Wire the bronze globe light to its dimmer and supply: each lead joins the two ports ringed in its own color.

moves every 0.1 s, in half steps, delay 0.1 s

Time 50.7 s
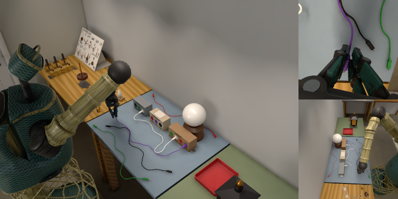C537 R423815623500600500405500468011e455678536

R564494466500538500500
R564494466499540498500
R563494464499540498500e502488458
R563494464500540500500
R564494463500538500500
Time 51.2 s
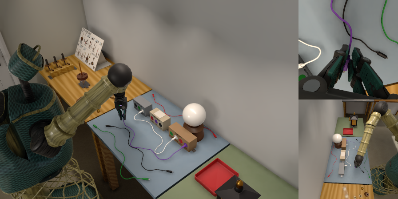C537 R439814615500600500400500500011e456675527

R565494465500538500500
R562494467499540498500e503492465
R564494466499540498500e502494466
R563496464500538500500e500494467
R561496465500538500500e499494469
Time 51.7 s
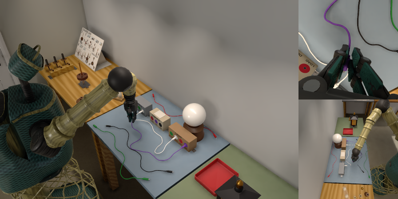C537 R456812605500600500407500536011e457674516

R559502467499540498500e502496477
R556512469499540498500e503500486
R554522473500538500500
R548528474500536500500
R536526479499530498500
